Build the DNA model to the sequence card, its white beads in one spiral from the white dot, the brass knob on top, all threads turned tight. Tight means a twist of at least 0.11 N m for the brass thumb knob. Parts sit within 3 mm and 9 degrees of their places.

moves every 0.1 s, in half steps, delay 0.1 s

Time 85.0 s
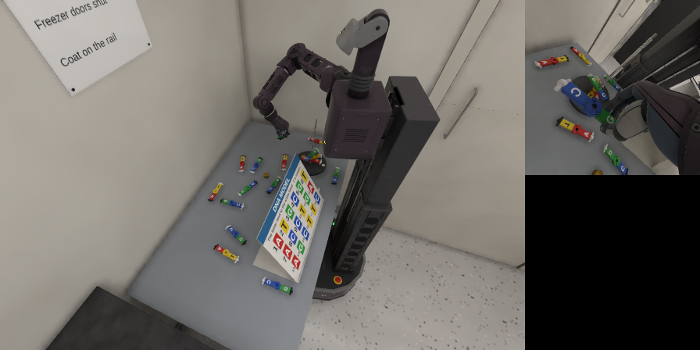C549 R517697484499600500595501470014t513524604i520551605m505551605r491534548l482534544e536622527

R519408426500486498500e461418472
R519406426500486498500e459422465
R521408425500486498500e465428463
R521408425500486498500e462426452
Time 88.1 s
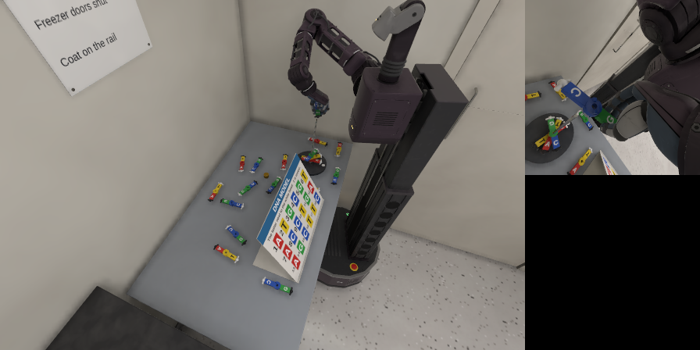C549 R556657472500600500600500492014t513524604i520551605m505551605r492535547l482535543e549591528

hold
hold
hold
hold
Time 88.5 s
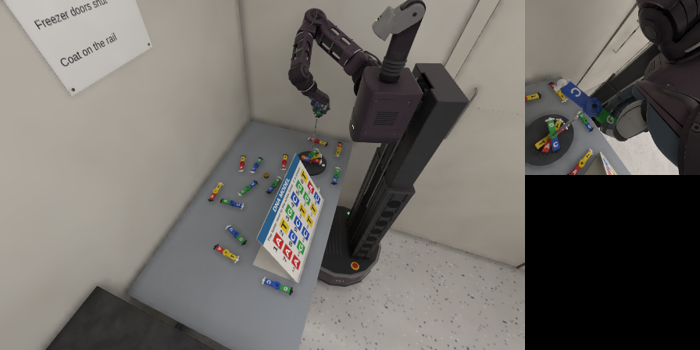C549 R555658472500600500600500491014t513524604i520551605m505551605r492535547l482535543e550591529

hold
hold
hold
R500518498
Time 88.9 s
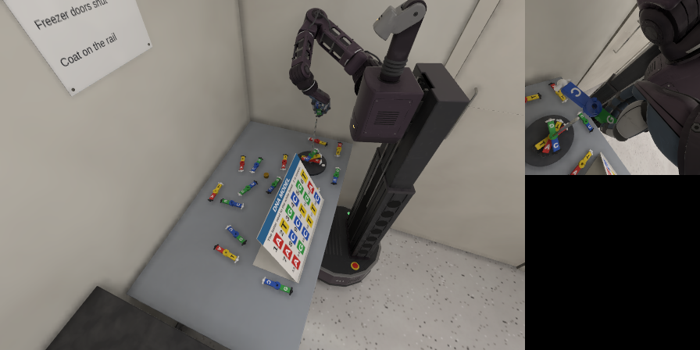C549 R556658473500600500600500491014t513524604i520551605m505551605r492535547l482535543e550591529

R500536500
R500548500
R498544499
R500528498
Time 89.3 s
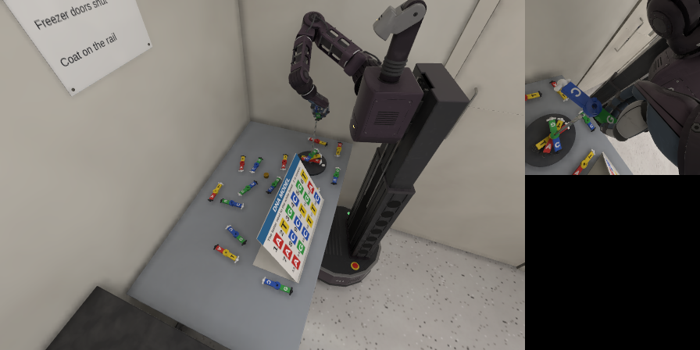C549 R555663473500600500600500491014t513524604i520551605m505551605r492535547l482535543e548595529

hold
hold
hold
hold
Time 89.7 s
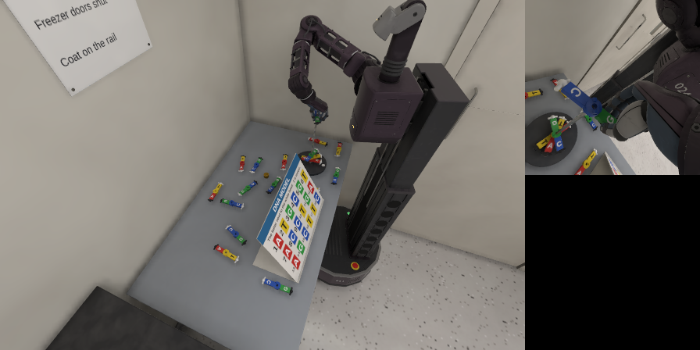C549 R555667473500600500600500491014t513524604i520551605m505551605r492535547l482535543e547597529

hold
R500504498500498500500e499496496
R501508498500496500500
R501510498
R501512498
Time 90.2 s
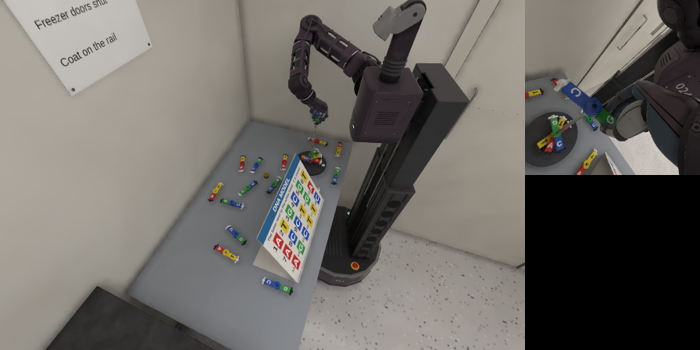C549 R555668473500600500600500493014t513524604i520551605m505551605r492535547l482535543e546597528

R500514498
R501516498
R501516498
R501518498
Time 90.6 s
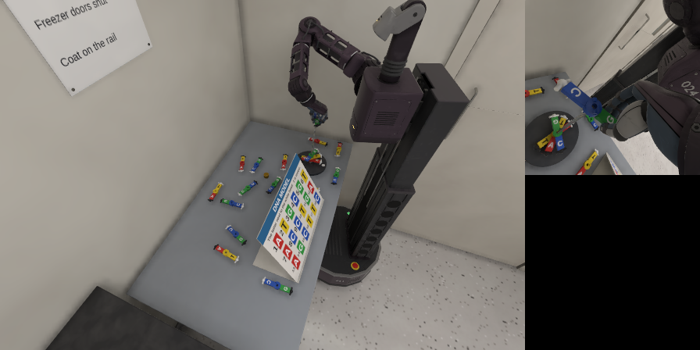C549 R555671473500600500600500493014t513524604i520551605m505551605r492535547l482535543e545598528

R500520498
R501520498
R501512498
hold
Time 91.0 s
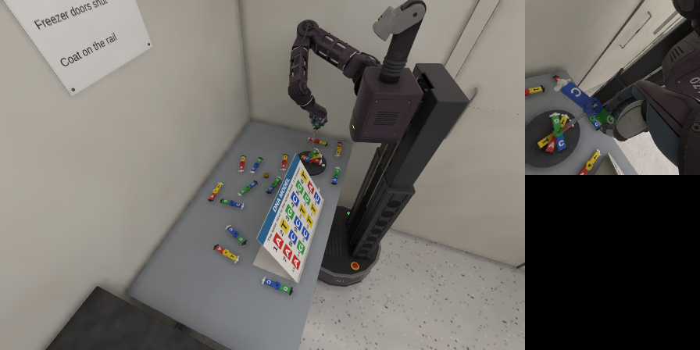C549 R555675473500600500600500493014t513524604i520551605m505551605r492535547l482535543e544601528

hold
hold
hold
R500514498
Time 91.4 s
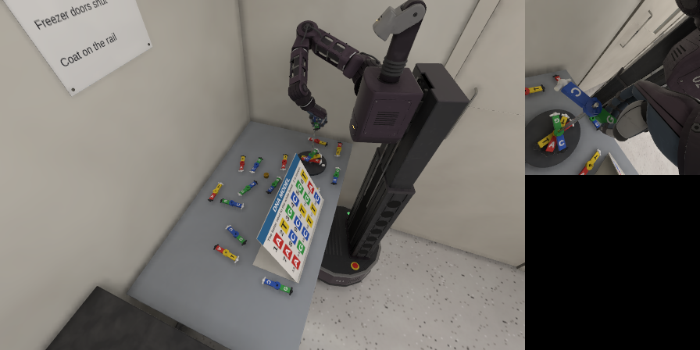C549 R555675473500600500600500493014t513524604i520551605m505551605r492535547l482535543e544601528

R500534498e488514493
R501558498
R501572496
R501582498e483570498
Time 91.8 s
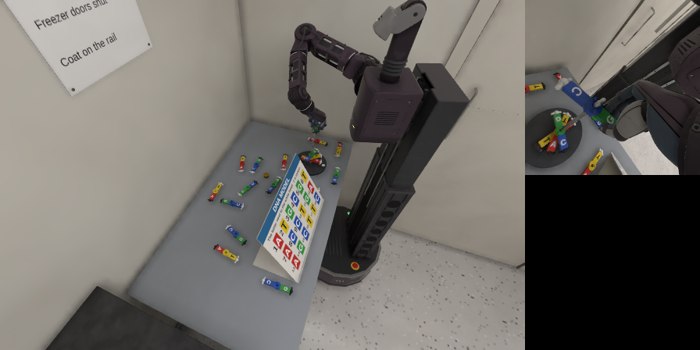C549 R555681473500600500600500493014t513524604i520551605m505551605r492535547l482535543e541604526

R500584498e488578501
R500584498e493584504
R501582498
R501582498
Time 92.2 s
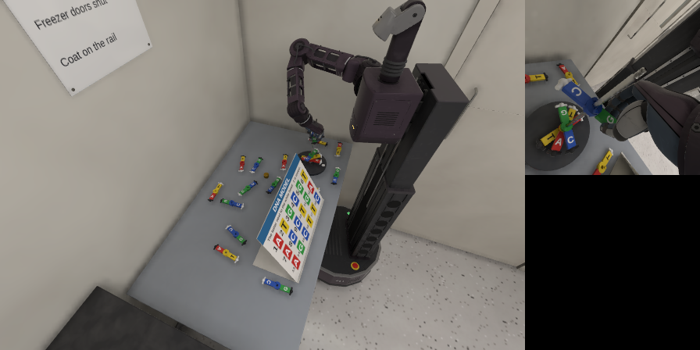C549 R555698473501600500600499493014t513524604i520551605m505551605r492535547l482535543e538619526

R501584498e501568494
R500582498e510576498
R501580498e508570492
R502564500
